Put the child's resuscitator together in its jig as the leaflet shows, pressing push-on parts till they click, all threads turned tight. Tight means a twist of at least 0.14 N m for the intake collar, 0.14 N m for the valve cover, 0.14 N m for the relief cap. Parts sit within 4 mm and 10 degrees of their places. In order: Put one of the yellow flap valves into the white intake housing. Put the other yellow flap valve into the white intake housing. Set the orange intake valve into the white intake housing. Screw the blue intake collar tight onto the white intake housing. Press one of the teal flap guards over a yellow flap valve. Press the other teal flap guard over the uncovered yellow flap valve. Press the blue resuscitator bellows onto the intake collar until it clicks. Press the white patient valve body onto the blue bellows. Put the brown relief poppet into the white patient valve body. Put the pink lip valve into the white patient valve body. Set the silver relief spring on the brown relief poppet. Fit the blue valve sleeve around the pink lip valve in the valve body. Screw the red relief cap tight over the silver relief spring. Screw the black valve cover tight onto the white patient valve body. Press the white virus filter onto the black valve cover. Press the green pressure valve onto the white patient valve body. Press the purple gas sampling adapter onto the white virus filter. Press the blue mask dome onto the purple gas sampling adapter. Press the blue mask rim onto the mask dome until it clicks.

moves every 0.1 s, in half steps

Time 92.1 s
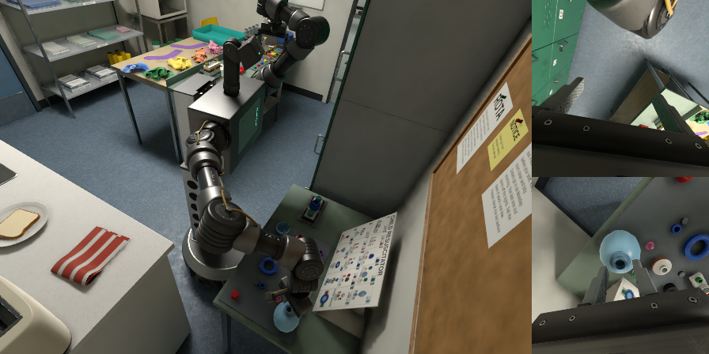C544 R536729330500600500451500587039e480636342 L513616582500599516403496525110e546573520

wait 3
R501500501
hold
R501500501
hold
hold
R500512500
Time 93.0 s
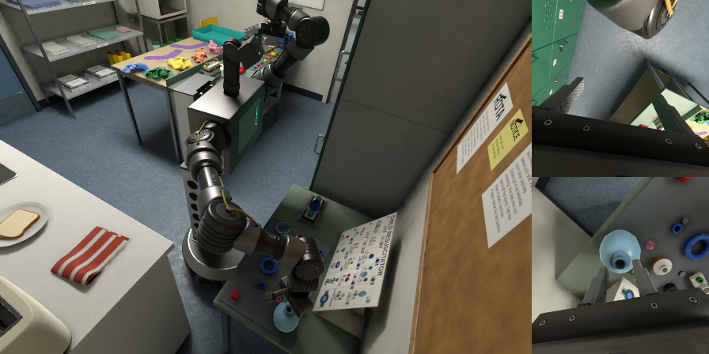C544 R536729330500600500451500587039e481636342 L513616582500599516403496525110e546573520

R501524499
R501528499
R503522500
R500512503
hold
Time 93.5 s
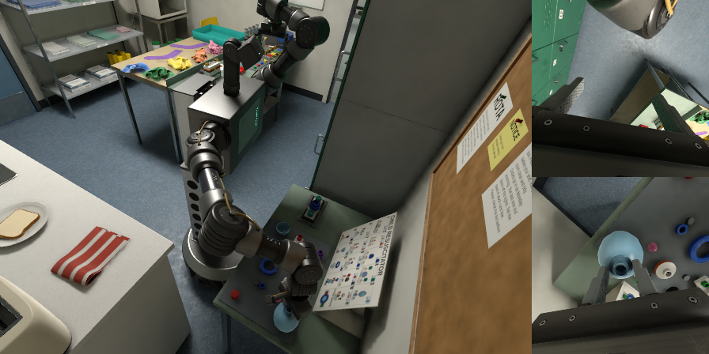C544 R537734330500600500451500587039e482639342 L513616582500599516403496525110e546573520

hold
R500500500500500500461
hold
hold
hold
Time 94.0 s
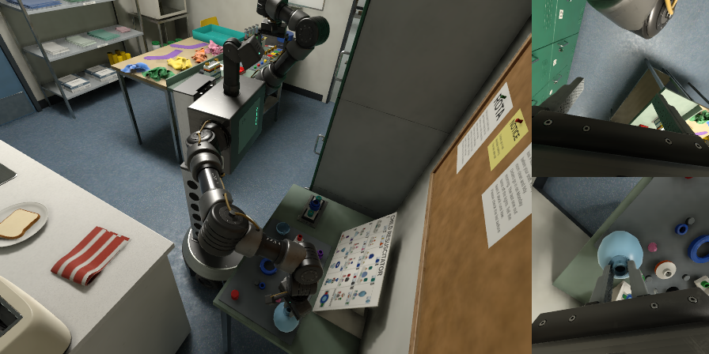C544 R536734330500600500451500587023e482639342 L513616582500599516403496525110e546573520

hold
hold
R500496500
R501478504
R506460514
R514450545500496500500
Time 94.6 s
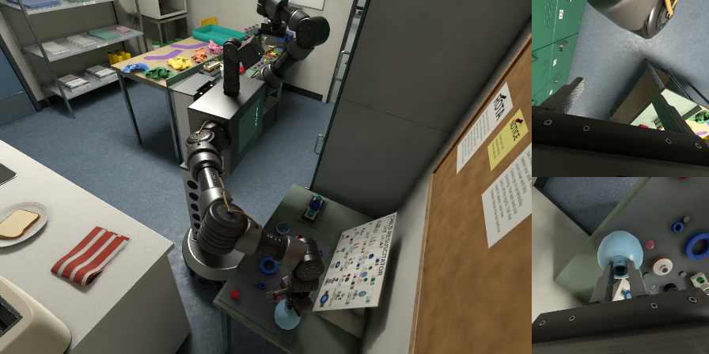C544 R537729332500600500451500587023e481637342 L513616582500599516403496525110e546573520

R526452576500492500500
R533460598500490500500e527472513
R537466605500490500500e537472517
R538476609501492501500e545478520
R537484607501494501500e551486523
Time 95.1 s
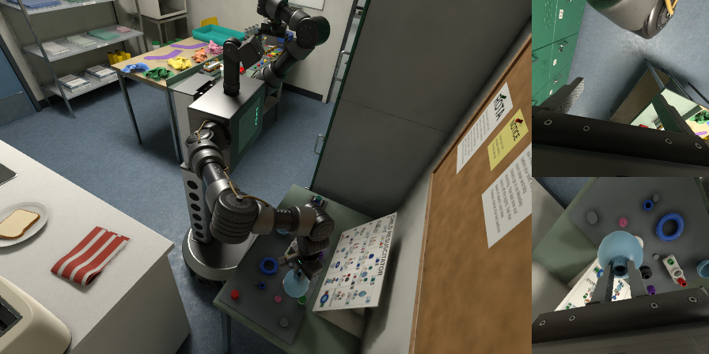C544 R546720357500600500444500583023e488631346 L513616582500599516403496525110e547573521

R537490607501492501500e558488527
R537492607500490500500e558488530
R537492610500488500500e565490537
R537492610501488499500e568490542
R537492607501488499500
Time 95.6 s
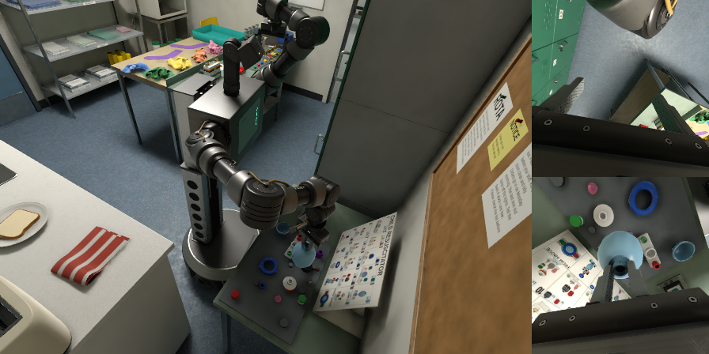C544 R555718385500600500437500578023e504628355 L513616582500599516403496525110e546573520

R537492607500490500500
R537492607501490501500
R537492607501488501500
R537492607501488499500e567490569
R537492607501488499500e565488576
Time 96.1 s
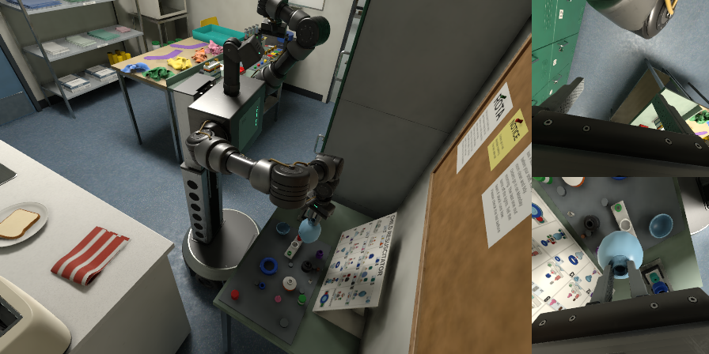C544 R564717413500600500429500571023e522626370 L513616582500599516403496525110e547573521

R537492610500490500500e564488583
R537492607500490500500e558478592
R537492607500488500500e551476593
R538490606501488499500e547486595
R535492609501488499500e542496593
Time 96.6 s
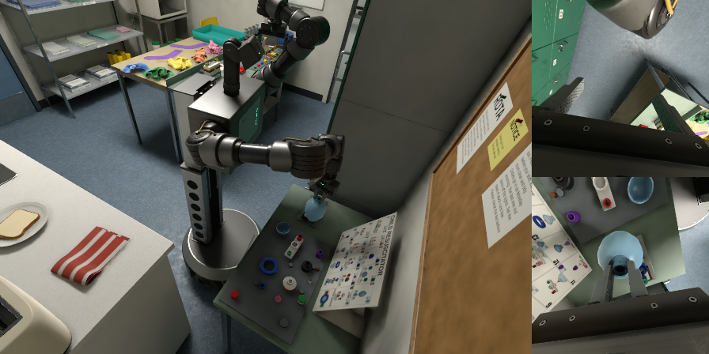C544 R574715441500600500423500563023e537622394 L513616582500599516403496525110e547573521

R537492607500490500500
R535494603500492500500
R534498596500492500500
R524508572
R514514545
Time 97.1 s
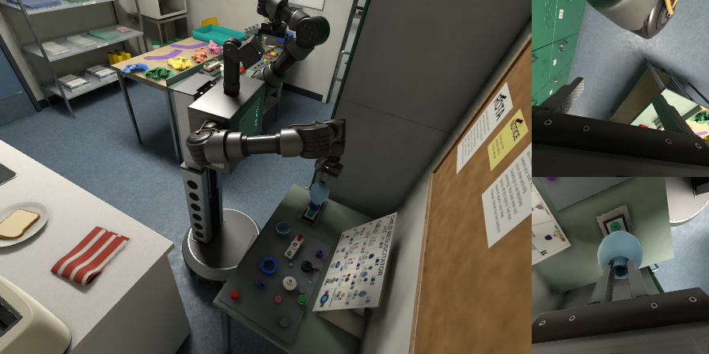C544 R581715464499600500419499558023e545624418 L513616583500599515403496525110e546573520

R507512518
hold
hold
hold
hold
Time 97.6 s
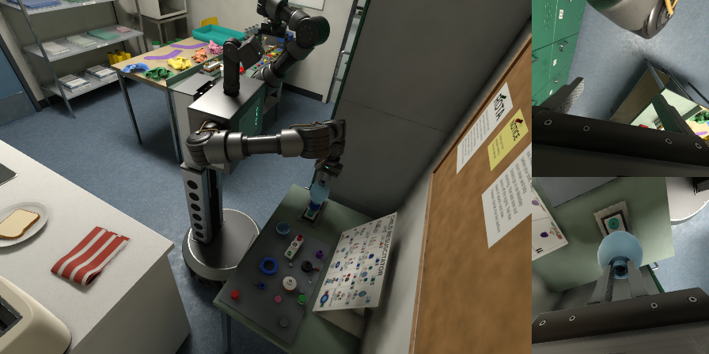C544 R582716465500600500419500558023e546625420 L513616582500599516403496525110e546573521

hold
hold
R499498499
hold
R497498500
hold
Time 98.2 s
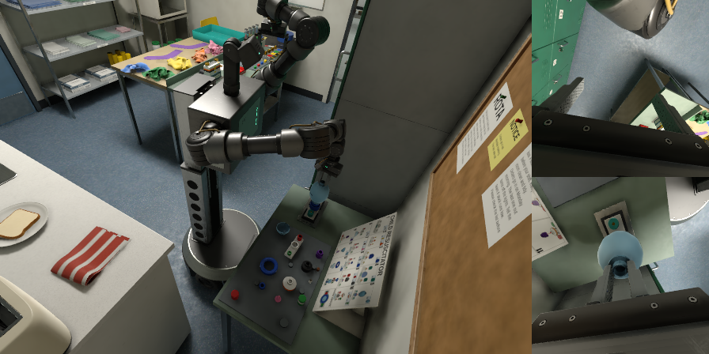C544 R582716465500600500419500558023e546625420 L513616582500599516403496525110e546573521

hold
R500500500
R500506500
R500516500
R500524500
R500526500
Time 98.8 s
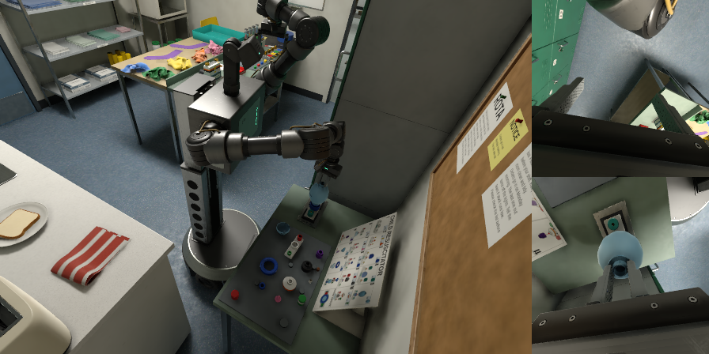C544 R582719465499600500419500558023e546627420 L513616582500599516403496525110e546573521

R500524500
R500520500
R500522500
R500528500e503514500
R499530499e503512500
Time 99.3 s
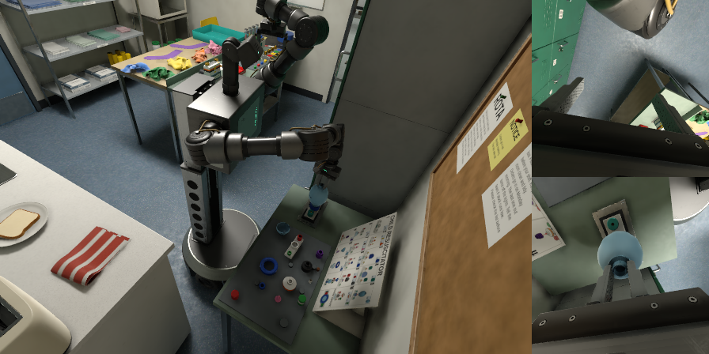C544 R582721466500600500419500558023e547629421 L512616583500599515403496525110e547573521

R499530499500500500500
R499522499
R499506499
R500500497
R499498499
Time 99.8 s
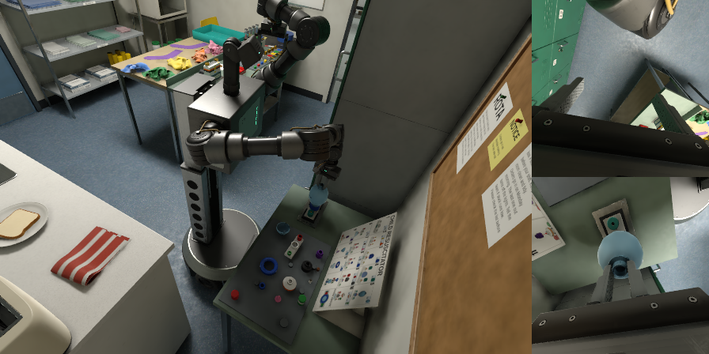C544 R582721466501600500419500559023e546628420 L513616582500599516403496524110e547573521

hold
hold
hold
hold
R500500500500500500510
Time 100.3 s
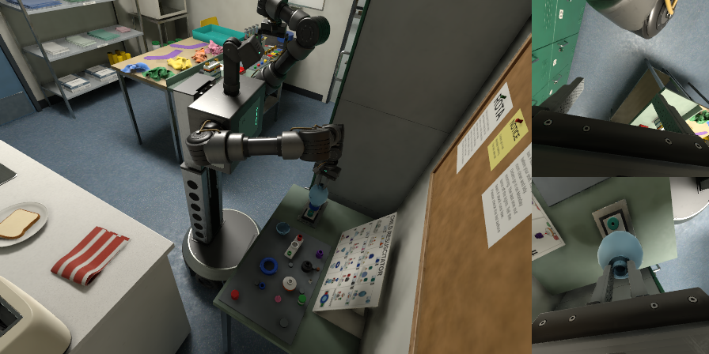C544 R582721466501600500419500558023e546628420 L513616582500599516403496525110e547573521

hold
hold
hold
R500496497
R500476497
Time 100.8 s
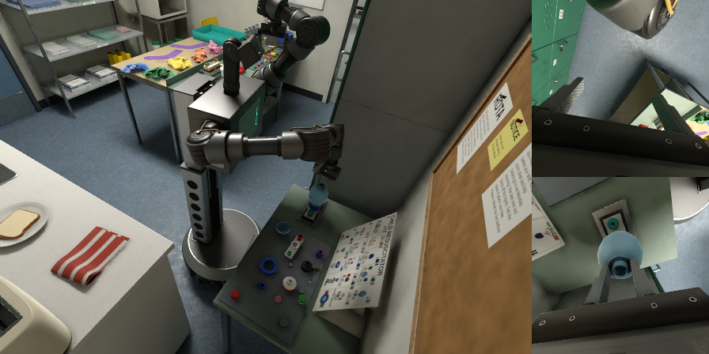C544 R582721465501600500419500558033e546628420 L513616582500599516403496525110e547573521

R496460490
R477476460
R459508428
R450536408501498501500e479512408
R452550404501498501516
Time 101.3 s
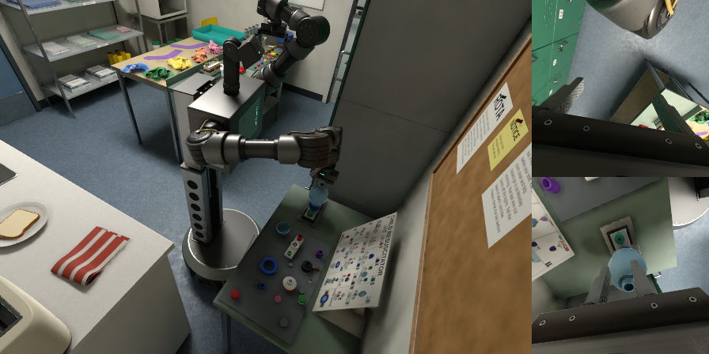C544 R575719453501600500418500558033e543626406 L513616582500599515403496524110e547573521

R450556405499498501500
R450554408499498501500
R450554411
R450554408500498500500e460530418
R450554408e456528422
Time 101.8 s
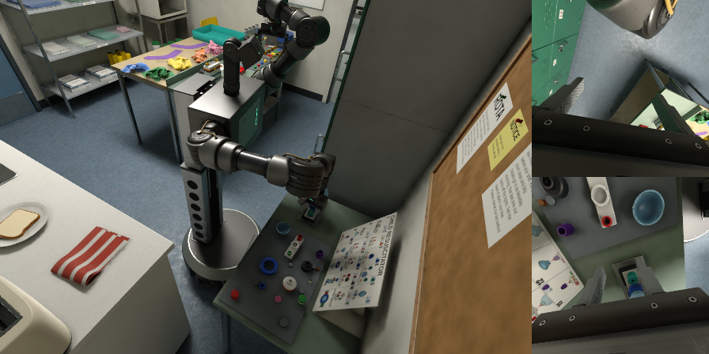C544 R563733429500600500417500557049e535634384 L513616582500599515403496525110e547573521

R452554407500498500500e452532424
R452556412e452536432
R458556421500498500500
R470548445
R483540466
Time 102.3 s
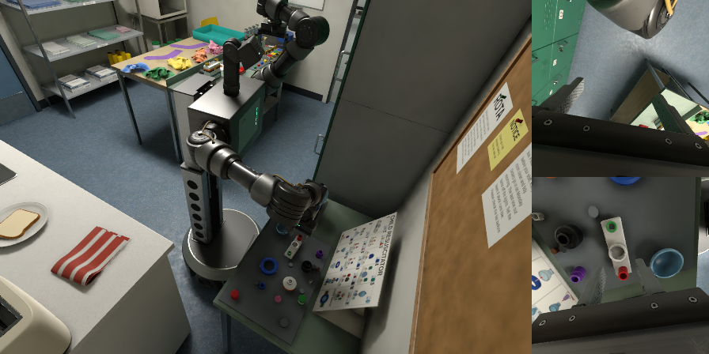C544 R552747408500600501417500555049e523643367 L513616582500599516403496525110e546573520

R494522486
hold
hold
hold
hold
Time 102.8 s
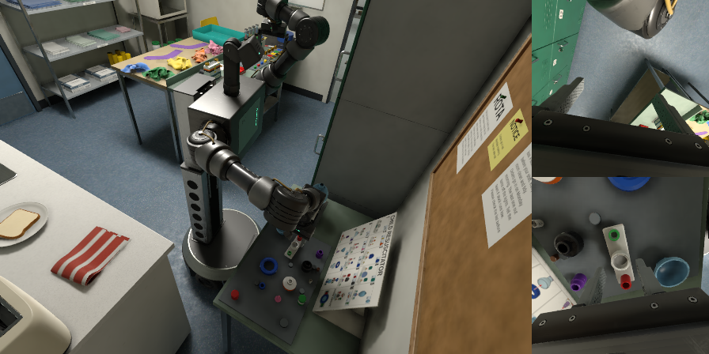C544 R551750407500600500417500555049e522645366 L513616582500599516403496525110e546573520

R500516500
R500532500
R499544501
R500544500e497546497
R499542501e499550501
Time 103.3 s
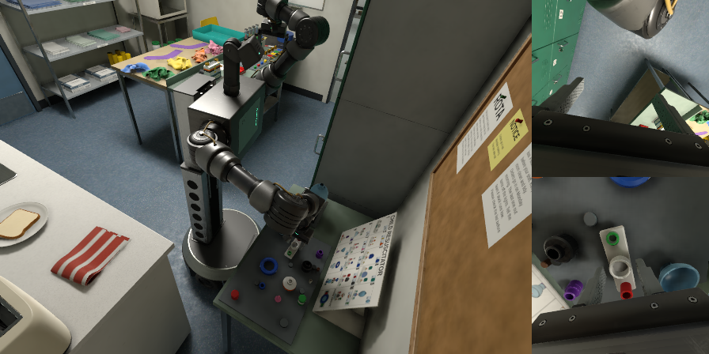C544 R551758407500600500417500555049e523652367 L513616582500599516403496525110e546573520

R499532499
R500518500
hold
hold
R500498500500500500460
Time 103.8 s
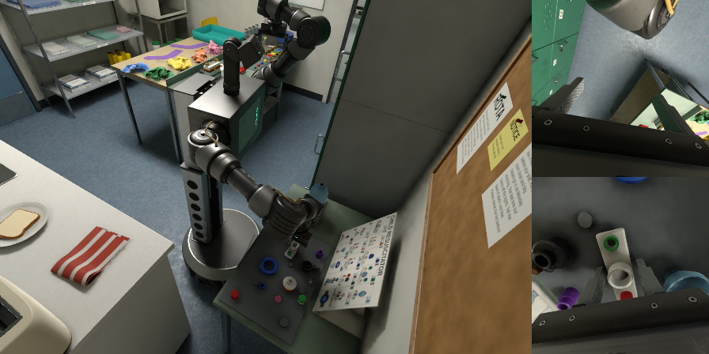C544 R551762407500600500417500555049e522656367 L513616582500599516403496525110e547573521

R500498500500500500460
R500500500500500500460
R500500500500500500464
R500496500
R500478503
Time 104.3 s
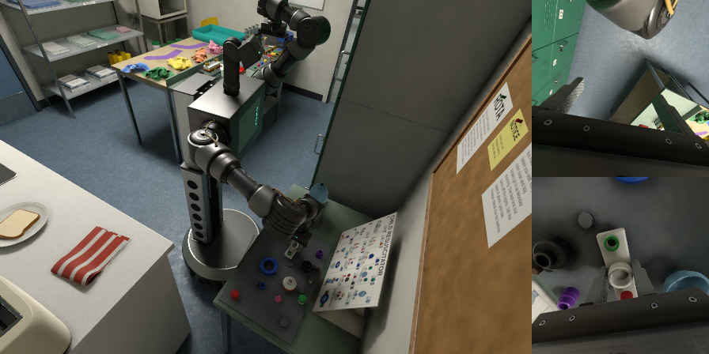C544 R551762407500600500417500555035e522656366 L513616582500599516403496525110e547573521

R504456510
R516436530
R527422549500498500500
R535420566
R541420575499496501500e547442561
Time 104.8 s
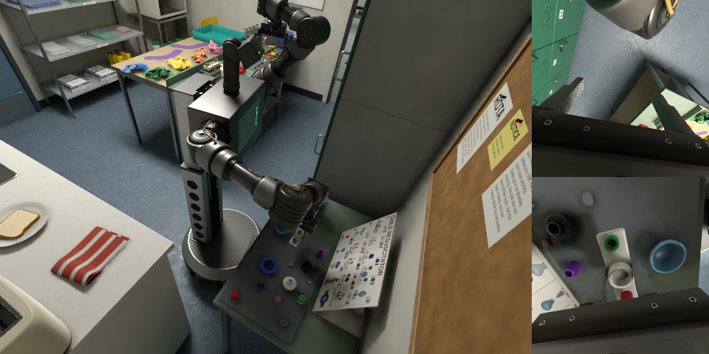C544 R556746415501600500416500555035e527646371 L513616582500599516403496525110e547573521

R541424578e545442565
R540424576500496500500e538446564
R540424576e533448564
R540426576500496500500
R541426575500496500500
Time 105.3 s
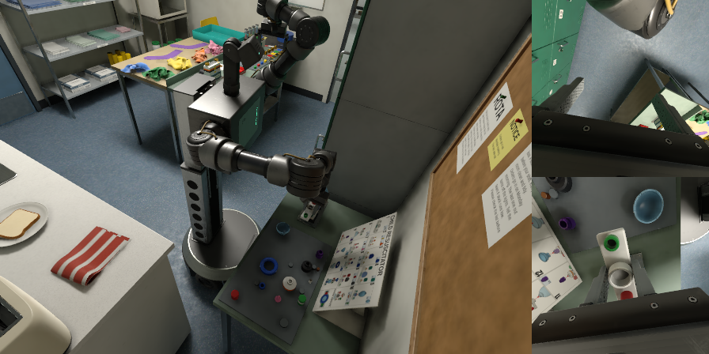C544 R566727435500600500415500552035e537632388 L513616582500599516403496524110e546573521

R541428578500496500500
R544436583500496500500
R544446586e524466589
R547458589501496499500e518458600
R545472585e514464599
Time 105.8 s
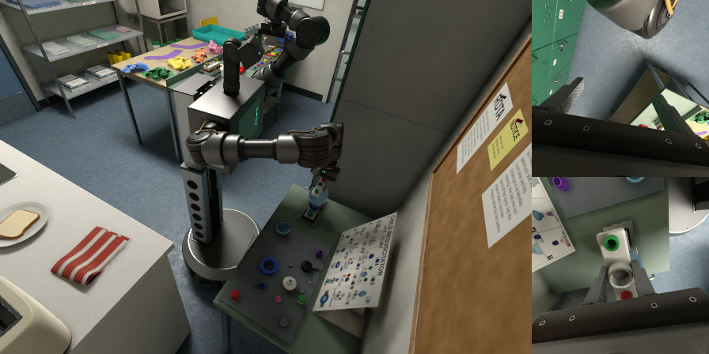C544 R577712457500600500413500549035e543622410 L513616582500599516403496525110e546573520

R533496561
R518512533500498500500
R507516510
hold
hold
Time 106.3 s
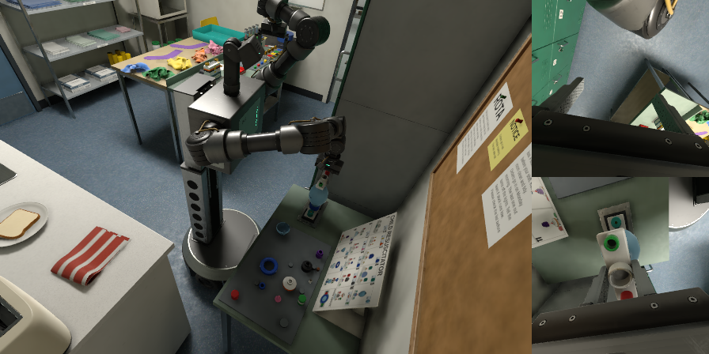C544 R582713465500600500412500548035e545621421 L513616582500599516403496525110e546573521

hold
hold
R500510500
R500520500
R499526499
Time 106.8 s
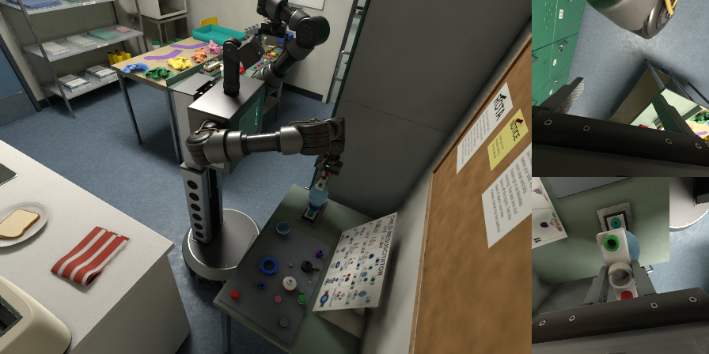C544 R581715465500600500412500548035e545623421 L513616582500599516403496525110e546573521

R500526500
R500522500
R500518500
R500526500500500500500
R500532500
